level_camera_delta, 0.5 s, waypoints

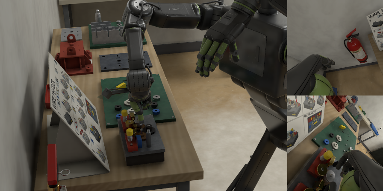R -46 809 1343, 14 99 2, -18 0 98, 19, tips 17 23 106, 17 70 108, 6 43 74, -10 40 66, -21 39 60. L 170 487 1066, 0 100 0, 85 0 53, 96, tips 15 12 123, 21 -106 124, 4 -106 125, -13 -107 122, -28 -104 102. Base. Camera 1766, -2 47 88, 100 4 0

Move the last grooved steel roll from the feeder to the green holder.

R499522501t500500500i500500500m500500500r500500500l500500500 L500500500 B500500500
